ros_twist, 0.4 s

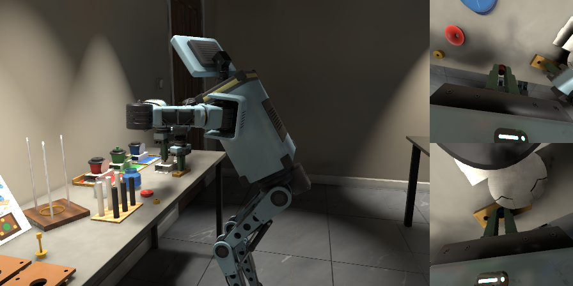R 355 -3 32, 1 0 -100, -34 -94 0, 13. L 359 182 140, 0 -1 -100, 0 -100 1, 13. Base. Camera -297 1565 533, 28 -94 -21, -96 -28 -1

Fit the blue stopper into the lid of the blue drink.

right_twist: {linear: {x: -0.002, y: -0.004, z: 0.148}, angular: {x: 0.00, y: 0.00, z: 0.00}}
right_gripper: {position: 0.011}
left_twist: {linear: {x: 0.000, y: 0.000, z: 0.000}, angular: {x: 0.00, y: 0.00, z: 0.00}}
left_gripper: {position: 0.012}
cmd_vel: {linear: {x: 0.000, y: 0.000}, angular: {z: 0.000}}
